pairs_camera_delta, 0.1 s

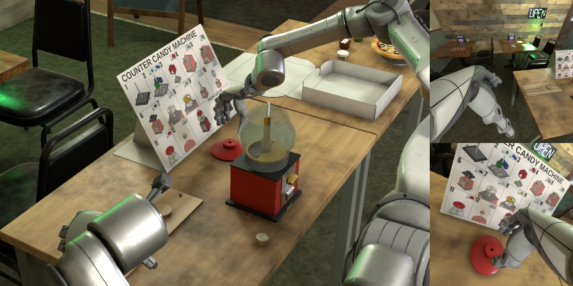R 44 -51 1942, -7 88 48, -68 -39 62, 59, tips 13 14 134, 24 88 135, 7 89 135, -12 89 131. L -151 161 1049, 22 44 87, 91 22 -34, 104, tips 9 10 133, 25 -112 135, 6 -113 135, -11 -113 131. Base. Camera 1092, 0 -84 -54

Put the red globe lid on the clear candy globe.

R: position x=+0 y=+18 z=+12 grip=-1 thumb thumb_x=+0 thumb_y=+0 thumb_z=+0 index index_x=+0 index_y=+0 index_z=+0 middle middle_x=+0 middle_y=+0 middle_z=+0 ring ring_x=+0 ring_y=+1 ring_z=+0 | L: position x=+0 y=+0 z=+0 thumb thumb_x=+0 thumb_y=+0 thumb_z=+0 middle middle_x=+0 middle_y=+0 middle_z=+0 | base forward=+0 left=+0 turn_left=+0.0
